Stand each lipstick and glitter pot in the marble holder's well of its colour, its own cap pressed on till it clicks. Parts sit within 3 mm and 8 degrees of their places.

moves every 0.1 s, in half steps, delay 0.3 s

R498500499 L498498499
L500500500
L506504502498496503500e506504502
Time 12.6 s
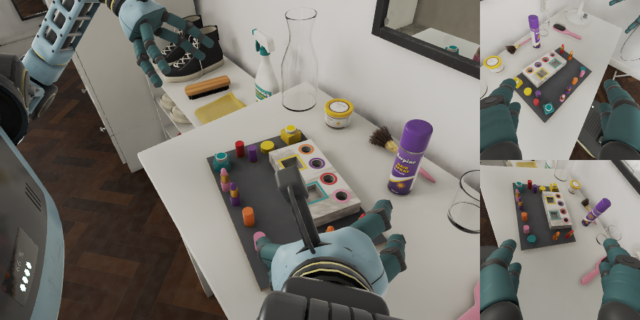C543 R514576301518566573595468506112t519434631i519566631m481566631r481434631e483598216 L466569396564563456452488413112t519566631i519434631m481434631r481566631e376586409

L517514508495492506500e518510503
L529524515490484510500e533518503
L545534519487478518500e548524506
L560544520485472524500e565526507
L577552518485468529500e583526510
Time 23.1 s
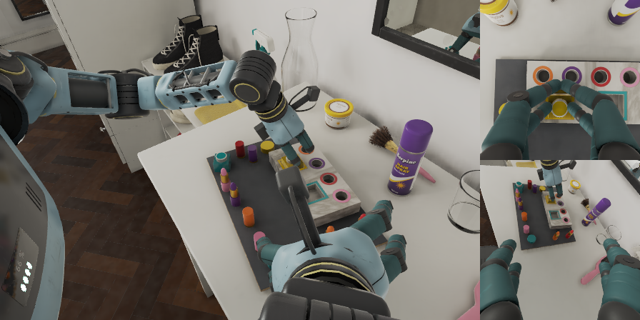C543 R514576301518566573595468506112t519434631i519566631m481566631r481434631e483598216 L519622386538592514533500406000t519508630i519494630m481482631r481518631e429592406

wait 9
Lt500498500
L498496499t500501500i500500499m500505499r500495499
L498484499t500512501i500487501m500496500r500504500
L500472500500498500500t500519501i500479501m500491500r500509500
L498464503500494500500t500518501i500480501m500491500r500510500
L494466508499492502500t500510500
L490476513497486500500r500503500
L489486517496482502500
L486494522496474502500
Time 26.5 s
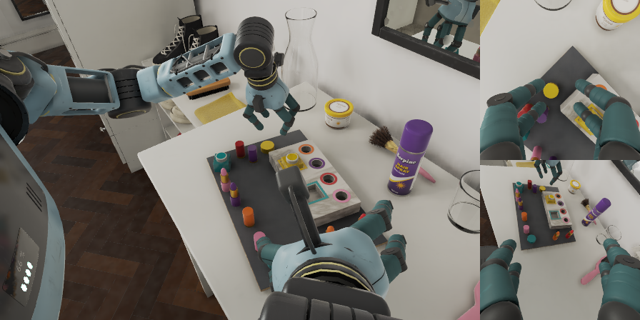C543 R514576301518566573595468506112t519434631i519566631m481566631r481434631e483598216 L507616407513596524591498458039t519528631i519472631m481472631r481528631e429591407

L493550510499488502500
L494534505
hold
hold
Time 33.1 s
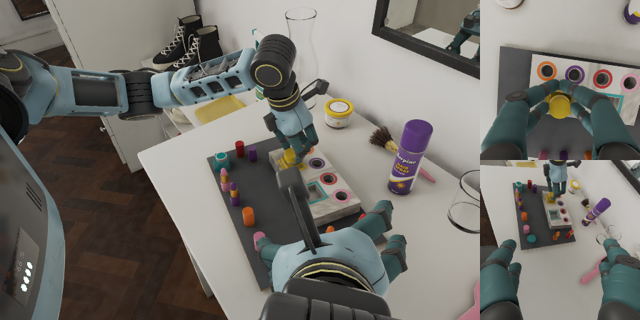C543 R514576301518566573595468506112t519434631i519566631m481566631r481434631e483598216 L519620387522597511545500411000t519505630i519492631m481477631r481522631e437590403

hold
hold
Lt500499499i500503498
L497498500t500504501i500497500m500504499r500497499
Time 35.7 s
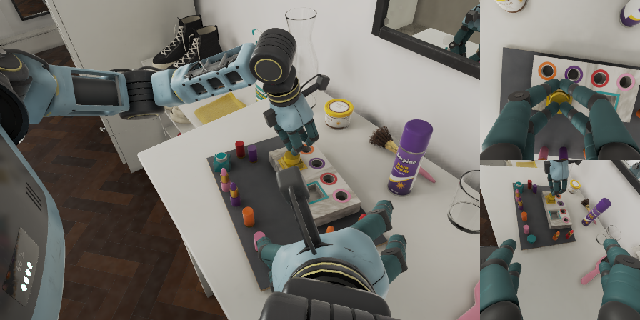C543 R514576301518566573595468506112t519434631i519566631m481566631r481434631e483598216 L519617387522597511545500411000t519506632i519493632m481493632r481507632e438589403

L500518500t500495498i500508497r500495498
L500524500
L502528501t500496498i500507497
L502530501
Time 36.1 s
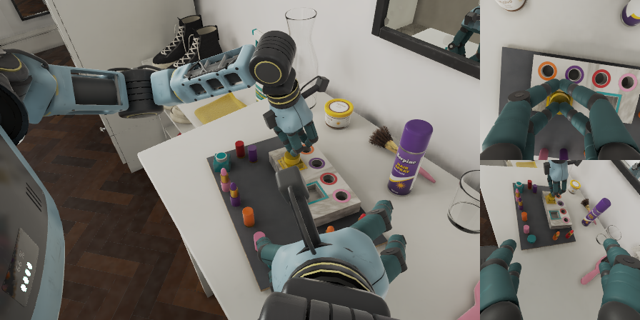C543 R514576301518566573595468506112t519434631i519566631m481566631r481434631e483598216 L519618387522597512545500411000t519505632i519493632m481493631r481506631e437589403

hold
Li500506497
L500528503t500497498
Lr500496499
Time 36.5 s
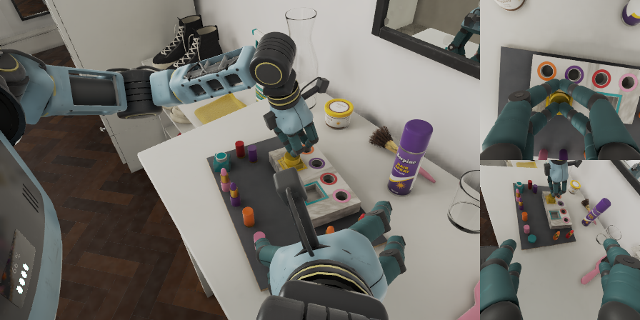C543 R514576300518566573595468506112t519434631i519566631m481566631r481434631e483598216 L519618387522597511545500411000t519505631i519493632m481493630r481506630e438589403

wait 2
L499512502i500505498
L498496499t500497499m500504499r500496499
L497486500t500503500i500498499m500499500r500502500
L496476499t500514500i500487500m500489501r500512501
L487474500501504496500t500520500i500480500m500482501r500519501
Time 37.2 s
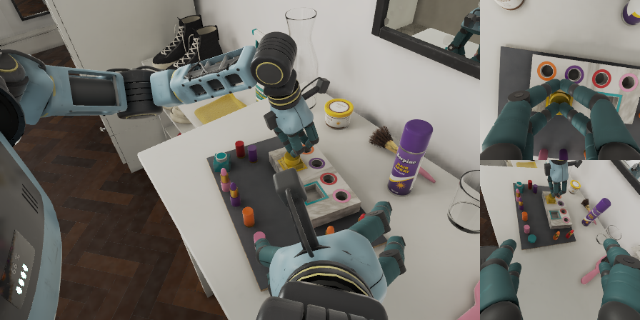C543 R514576300518566573595468506112t519434631i519566631m481566631r481434631e483598216 L519618387522597511545500411000t519506631i519494631m481493630r481506630e438589403

L477476500500510493500t500517500r500517501
L466488505500518493500t500509500
L457494507500524490500i500496500
L447498510500528490500
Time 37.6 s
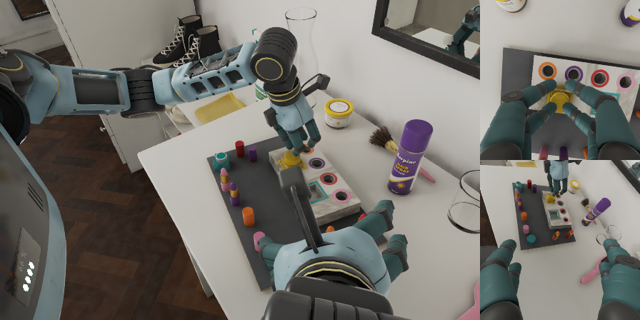C543 R515576301518567573595468506112t519434631i519566631m481566631r481434631e483598216 L518616387522597511544500410018t519518631i519484631m481485631r481515631e438589403

L439498511501532488500t500499500
L432498514501536488500
L426500514501538488500e396474547
L424500515501540486500t500499500i500501500
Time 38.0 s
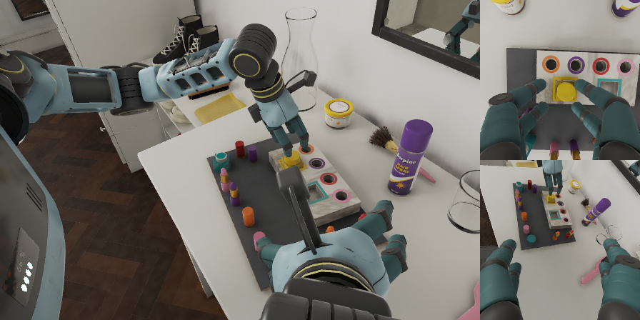C543 R515576301518566573595468506112t519434631i519566631m481566631r481434631e483598216 L512614388529595509533498406036t519527631i519474631m481475631r481525632e430589408

L422500513501542486500
L422498513501542486500
L424498515500540487500
L433498509501538488500e401352535
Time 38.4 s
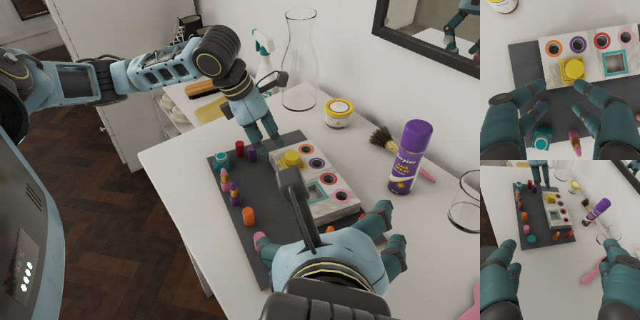C543 R514576301518566573595468506112t519434631i519566631m481566631r481434631e483598216 L501614390537593503513498401035t519526631i519474631m481475631r481526632e413586415

Re502498501 L440498502501536488500e435286526
L448504503502532491500e467274507
L450512510499524492500e481310488
L458524513499516494500e491384483
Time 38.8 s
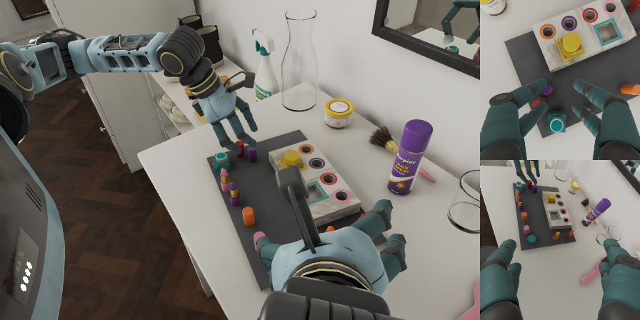C543 R514576301518566573595468506112t519434631i519566631m481566631r481434631e483598216 L489614393544590494490498401034t519525631i519475631m481475631r481526632e393570422

L469530511499512494500
L481526505
hold
hold
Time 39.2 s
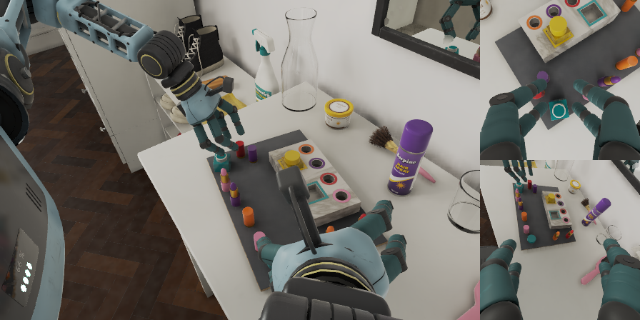C543 R515576301518566573595468506112t519434631i519566631m481566631r481434631e483598216 L481616393547587487474500403034t519525631i519475631m481475631r481526632e388538422

hold
L498500499
hold
L498504499
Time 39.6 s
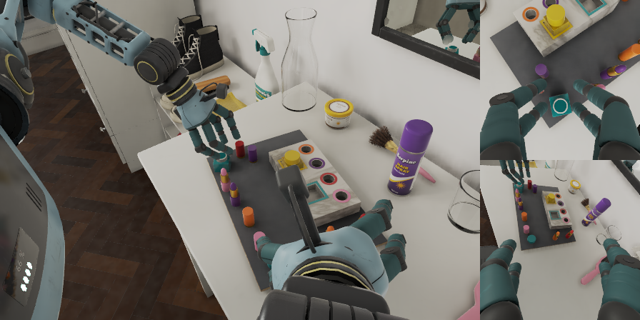C543 R514576301518567573595468506112t519434631i519566631m481566631r481434631e483598216 L479619394548587485471500404034t519525631i519475631m481475631r481526632e388536421

L497514498
L497524498
L497530498
L498528499t500495500i500506500m500506500r500494500
L498520499
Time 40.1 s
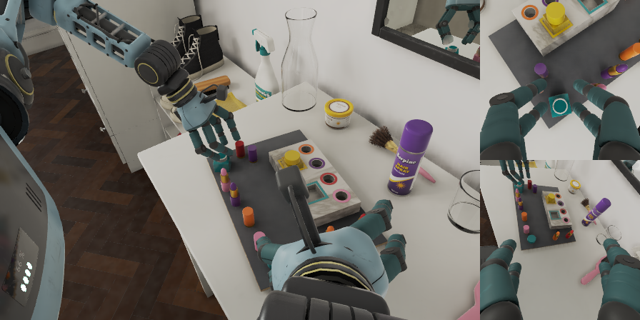C543 R514576301518567573595468506112t519434631i519566631m481566631r481434631e483598216 L479621394548587485471500404034t519525631i519475631m481475631r481526632e388537422

L498512499t500495500i500506500m500506500r500494500
Lt500495500i500506500m500506500r500494500
Lt500495500i500506500m500506500r500494500
Lt500495500i500506500m500506500r500494500
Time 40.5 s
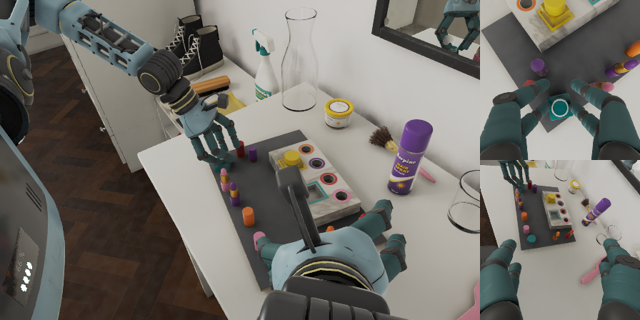C543 R514576301518567573595468506112t519434631i519566631m481566631r481434631e483598216 L479625394548587485471500404025t519521631i519479631m481479631r481521632e388541423

Lt500495500i500506500m500501499r500499499
Lt500495500i500506500r500499499
Lt500495500i500506500
Lt500495500i500506500
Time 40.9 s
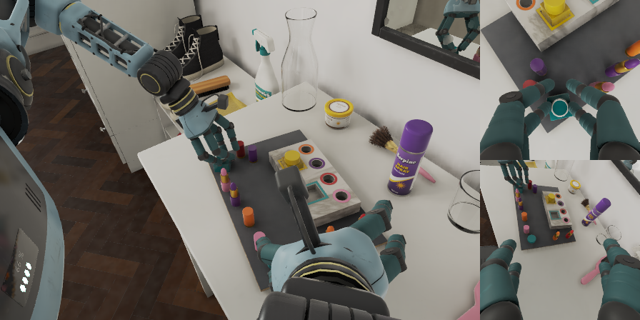C543 R514576301518566573595468506112t519434631i519566631m481566631r481434631e483598216 L479625394548587486471500404013t519515631i519486631m481481632r481519632e389541423

Lt500495500i500506500
Lt500494500
Lt500498499i500504498m500505499r500494499
Lt500497498i500506497m500507498r500492498
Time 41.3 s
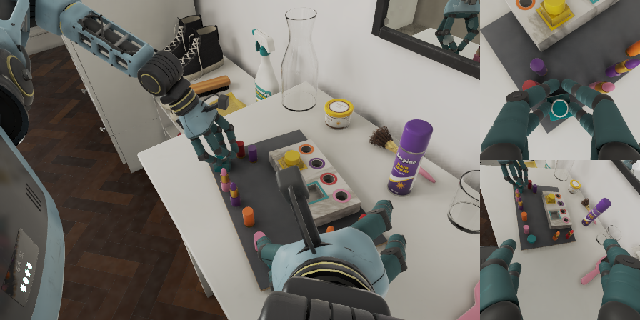C543 R514576301518566573595468506112t519434631i519566631m481566631r481434631e483598216 L479625394548587486471500404000t519509631i519493631m481481631r481519632e389541423

Lt500499498i500505497m500506498r500494498
Lr500494498
L501494498
L508478493500498500500i500503498
L521456486500494500500
L539436472500490500500
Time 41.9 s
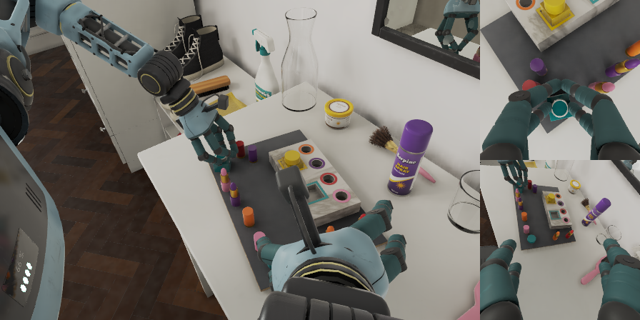C543 R514576301518566573595468506112t519434631i519566631m481566631r481434631e483598216 L479625394548587485471500404000t519508631i519495631m481481631r481518631e389542423

L555430461500486500500
L569442455500482500500e545702494
L582462449500478500500
L593480440500476500500
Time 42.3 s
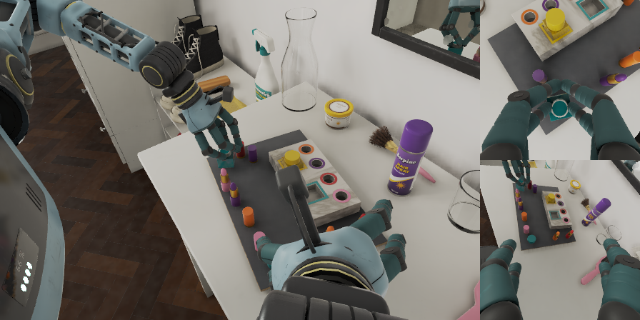C543 R514576301518567573595468506112t519434631i519566631m481566631r481434631e483598217 L483619391548587487474500403000t519508631i519495630m481481631r481518631e389544423

L600492431500474500500
L604494426501474498500
L601496426501474498500
L596496430501474498500
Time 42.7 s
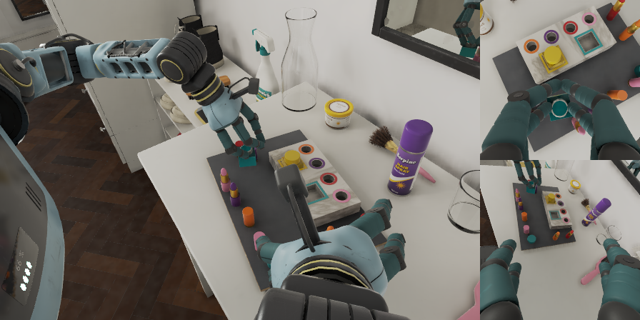C543 R514576301518567572595468506112t519434631i519566631m481566631r481434631e483598217 L496613383548587492486499401000t519508631i519494630m481481631r481518631e399576421

L588500437501476498500
L580506445501480498500
L565512454501484498500
L548522466501488498500
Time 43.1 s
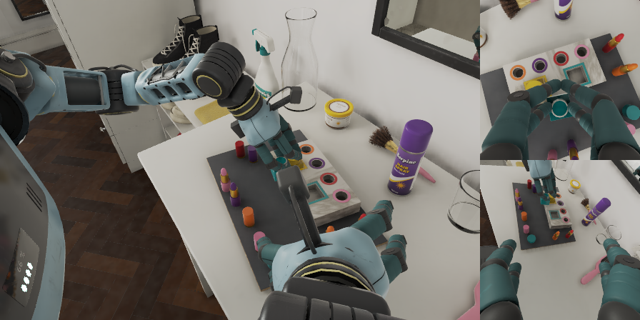C543 R515576301518567572595468506112t519434631i519566631m481566631r481434631e483598216 L513612372549587500501499400000t519508631i519494630m481481631r481518631e422591410

L530524477501492498500
L516520489
hold
hold
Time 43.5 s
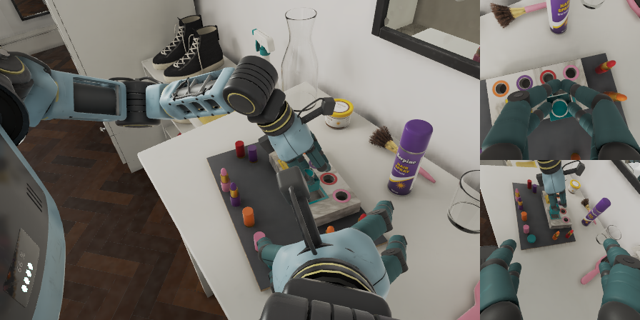C543 R515576301518567573595468506112t519434631i519566631m481566631r481434631e483598216 L524614365548587505510500401000t519508631i519494630m481481631r481518631e436594400

L497500500
hold
hold
hold
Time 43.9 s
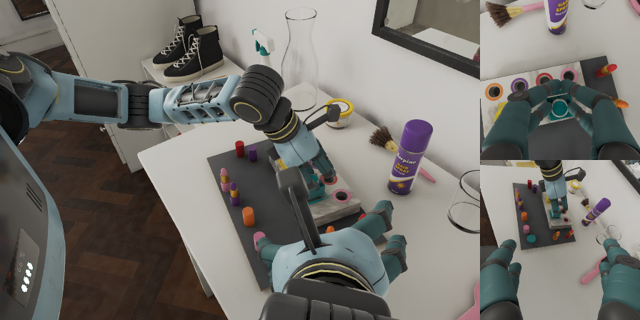C543 R515576301518566573595468506112t519434631i519566631m481566631r481434631e483598216 L525616364549587505511500401000t519508631i519494630m481481631r481518631e437594399

hold
L498502499500498500500
L500506500500496500500
L500510500500494500500
L499512502500496500500
L497512500
L497510500
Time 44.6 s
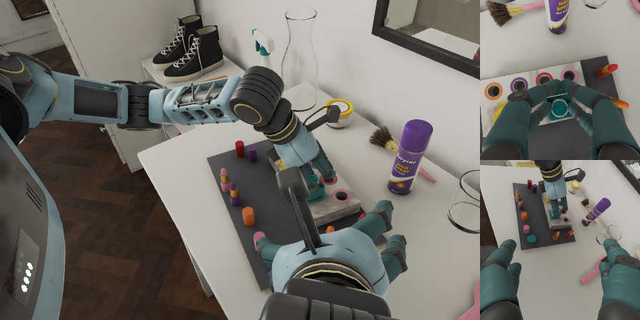C543 R514576301518566573595468506112t519434631i519566631m481566631r481434631e483598216 L526617364549587506513500401000t519508631i519494630m481481631r481518631e437595399

L497510500
L500510500
L500512500
L498510499
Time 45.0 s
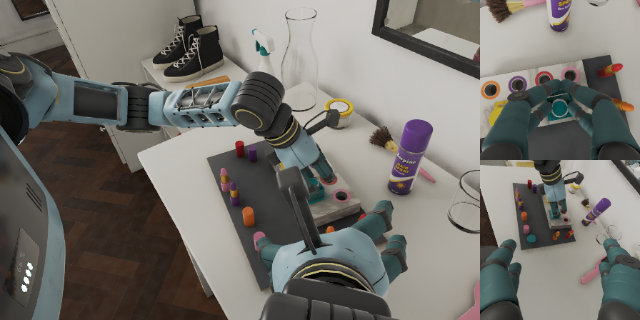C543 R514576301518566573595468506112t519434631i519566631m481566631r481434631e483598216 L526619364548587507514500401000t519508631i519494630m481481631r481518631e437595398

L497508500
hold
hold
hold
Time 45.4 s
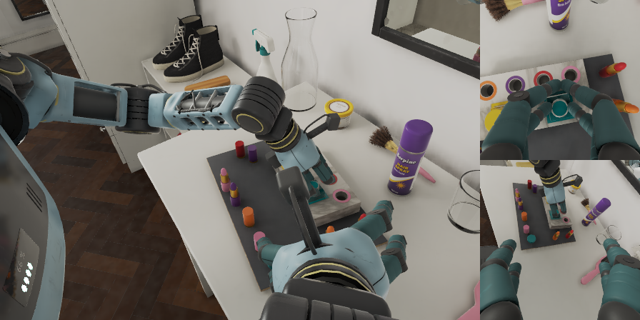C543 R515576301518566573595468506112t519434631i519566631m481566631r481434631e483598216 L526621364548587507514500401000t519508631i519494630m481481631r481518631e436596398

hold
hold
L499502502
hold
hold
L497498500
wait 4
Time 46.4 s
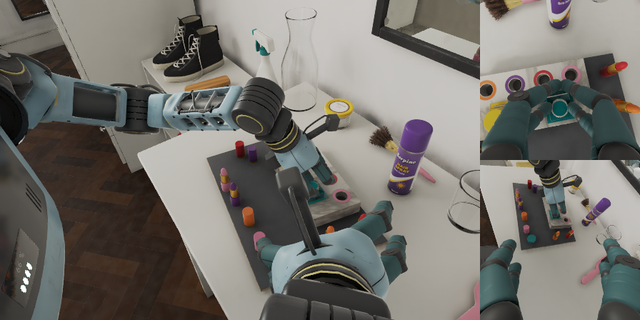C543 R514576301518566573595468506112t519434631i519566631m481566631r481434631e483598216 L526621364548587507514500401000t519508631i519494630m481482631r481518631e436596398

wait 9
L499498502m500505499
L499496502t500501500i500499500m500504499r500496499
L499484502t500514501i500485501m500495500r500505500
L498474499t500520501i500478501m500491500r500509500
L495466494500502500500t500517500m500490500r500510500
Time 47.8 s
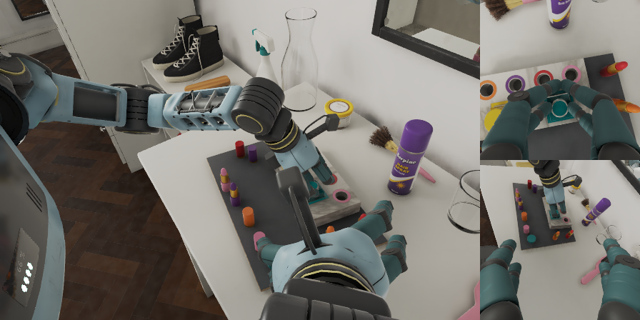C543 R515576301518566573595468506112t519434631i519566631m481566631r481434631e483598216 L526621364548587507514500401000t519508631i519494630m481481631r481518631e436596398

L491466486499504502500m500494500r500507500
L480474470500510503500r500503500
L469486449501518506500
L454496428501524508500
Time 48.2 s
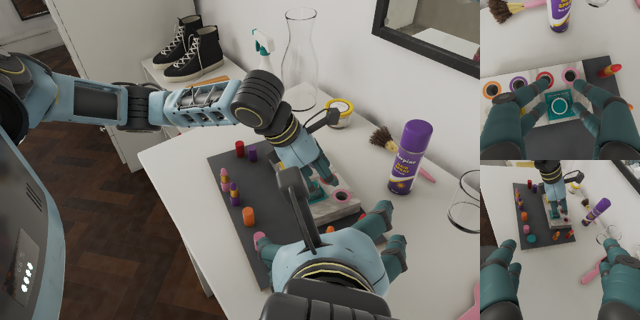C543 R515576301518566573595468506112t519434631i519566631m481566631r481434631e483598216 L525617364548587506514500401035t519526631i519475632m481473631r481526631e437595398

L447500412500530510500
L441502402502532511500
L439508398502534511500e514510475
L441524402500534510500e509512474
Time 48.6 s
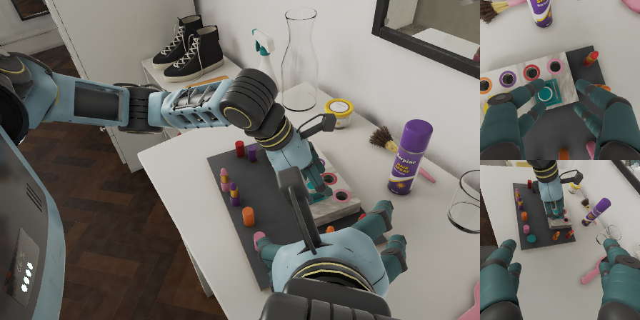C543 R515576301518566573595468506112t519434631i519566631m481566631r481434631e483598216 L520615355546589502504500400039t519528631i519472632m481472631r481528631e438595397

L445542410500530510500e501516478
L456552429498524509500
L468550450500518507500
L481534473
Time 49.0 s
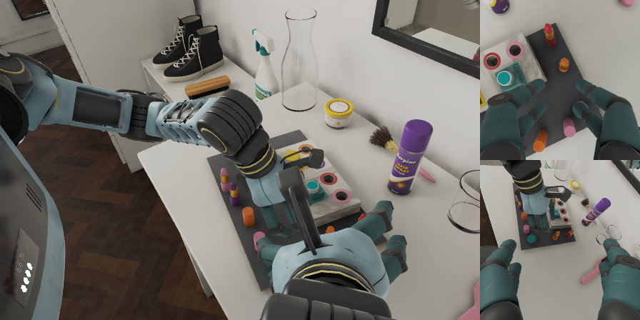C543 R515576301518566573595468506112t519434631i519566631m481566631r481434631e483598216 L511617339541591495485501401040t519528631i519472632m481472631r481528631e440597393

L490516487
hold
hold
hold
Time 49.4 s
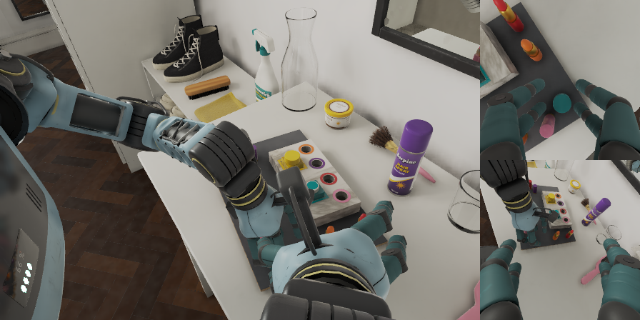C543 R515576301518566573595468506112t519434631i519566631m481566631r481434631e483598216 L506625331537593491475500403040t519528631i519472632m481472631r481528631e439600390

L498512499
L497524498
L497532498
L497528498t500495500i500506500m500505500r500494500
L498522499
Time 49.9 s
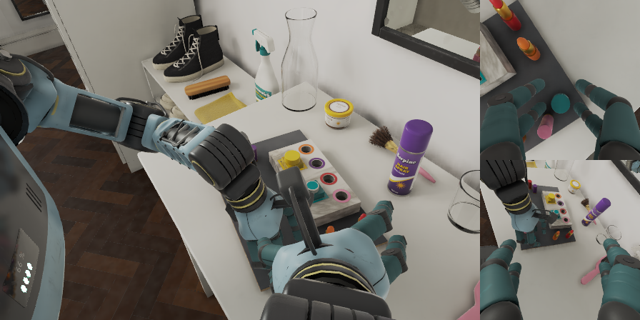C543 R515576301518566573595468506112t519434631i519566631m481566631r481434631e483598216 L506626330536593491475500403040t519528631i519472632m481472631r481528631e439601390

L499514502t500495500i500506500m500505500
L499508502498500499500t500495500i500506500m500505500r500494500
Lt500495500i500506500m500501500r500499500
Lt500495500i500506500m500499500
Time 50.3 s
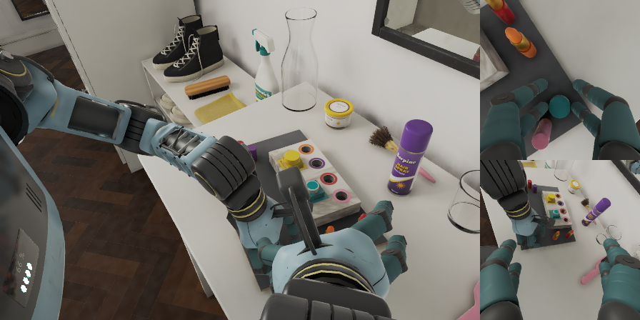C543 R515576301518566573595468506112t519434631i519566631m481566631r481434631e483598216 L505631330536593491475500403031t519524631i519477632m481476631r481524631e437602390

Lt500495500i500506499
Lt500495500i500506499
Lt500495501i500506500m500501500
Lt500495500i500505500
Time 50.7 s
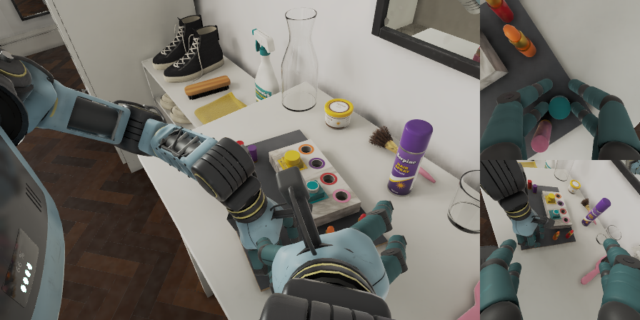C543 R514576301518566573595468506112t519434631i519566631m481566631r481434631e483598216 L505631330537593490475500403019t519518631i519483631m481476631r481523632e436602390

Lt500495500i500505500
Lt500494500i500505500
Lt500495500i500505500
Lt500495500i500504500
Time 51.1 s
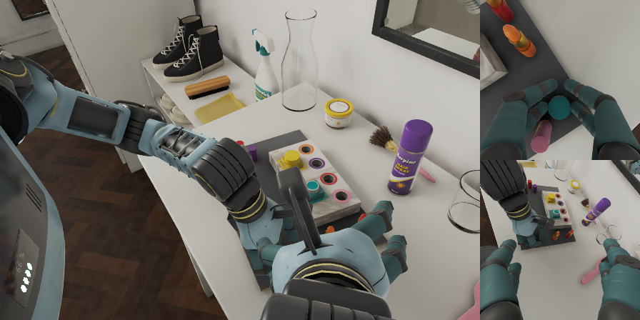C543 R515576301518566573595468506112t519434631i519566631m481566631r481434631e483598216 L505632330537593490475500403006t519512631i519489631m481475631r481523632e436602390

Lt500498498i500504498m500506498r500493498
Lt500495497i500508496m500511497r500488497
Lt500499498i500504497m500506498r500494498
Li500503498
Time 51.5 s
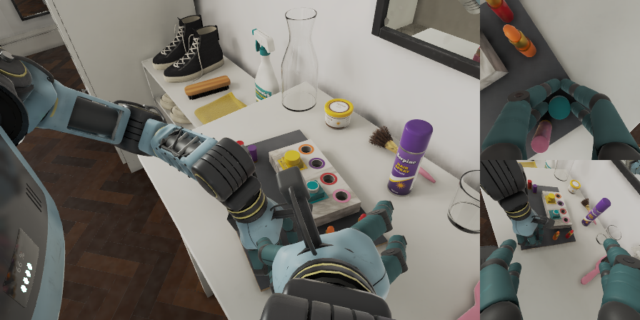C543 R515576301518566573595468506112t519434631i519566631m481566631r481434631e483598216 L505631330537593490475500403000t519507632i519493632m481475631r481523632e436602390

L499496502
L503482510500498500500
L511464521500496500500
L523440540500492500500
L534424558500490500500
